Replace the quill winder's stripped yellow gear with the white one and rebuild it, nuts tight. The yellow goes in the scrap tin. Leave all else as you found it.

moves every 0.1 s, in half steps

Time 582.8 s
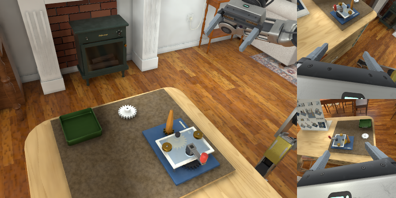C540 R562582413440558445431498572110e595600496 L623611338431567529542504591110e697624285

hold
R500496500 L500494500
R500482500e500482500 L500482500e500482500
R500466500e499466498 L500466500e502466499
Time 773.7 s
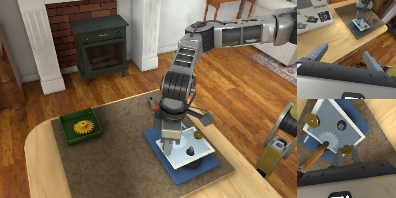C540 R522638358500600500481500402027e547586425 L615591312427567517526504597110e697604272

R499500498500606500500
R499500498498606501500
R499500498498606501500
R499500498500606500500
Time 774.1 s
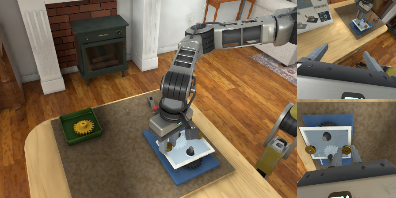C540 R522638358500600500423500436027e548587425 L615591312427567517526504597110e697604272

R499500498500606500500
R499500498498606501500
R500500500498608501500
R500500500500608500500
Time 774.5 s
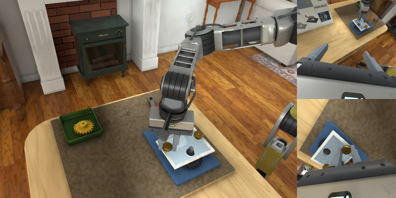C540 R522638358500600500401500510027e548589425 L615591312427567517526504597110e697604272

R500500500500606500500
R500500500500606500500
R500500500500606500500
R500500500500606500500
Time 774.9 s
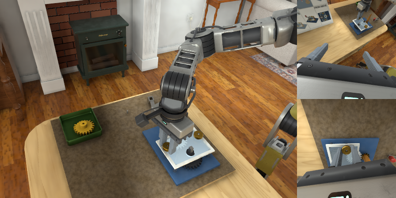C540 R522638358500600500445500584027e548591425 L615591312427567517526504597110e697604272

R500500500500606500500
R500500500500606500500
R500500500500606500500
R500500500500606500500
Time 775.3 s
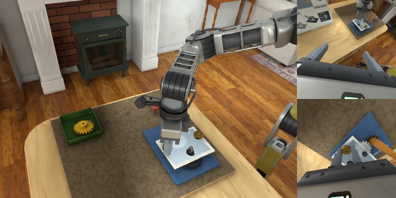C540 R522638358500600500521500598027e549593424 L615591312427567517526504597110e697604272

R502500499500606500500
R502500499500606500500
R502500499500606500500
R502500499500606500500
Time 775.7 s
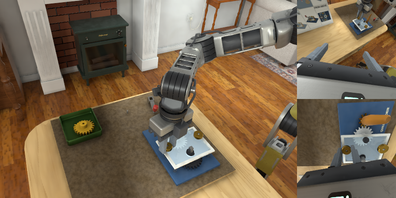C540 R522638358500600500584500554027e550595424 L615591312427567517526504597110e697604272

R502500499500606500500
R502500499500600500500
R502500499500562500500
R502500499500522500500
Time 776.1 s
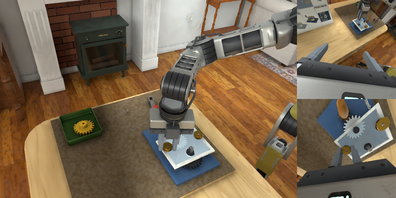C540 R522638358500600500600500500027e550597423 L615591312427567517526504597110e697604272

hold
R502500499500500500500
hold
R502500499500496500510
R502500499500484500509
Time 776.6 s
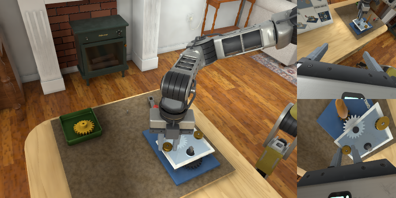C540 R523639358500600500600500501037e550597423 L615591312427567517526504597110e697604272

R502500499500464500500
R500500500500434500500
R498500501500408500500
R498500501500396500500
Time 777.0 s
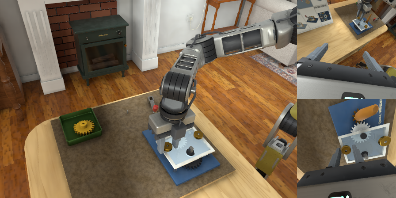C540 R522639358500600500585500552036e550596423 L615591312427567517526504597110e697604272

R500500500500394500500
R500500500500394500500
R500500500500394500500
R500500500498394501500
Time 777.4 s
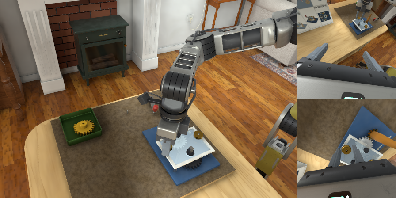C540 R523639358500600500523500597036e549593424 L615591312427567517526504597110e697604272

R500500500500394500500
R500498500500394500500
R499500498500394500500
R500500500500394500500
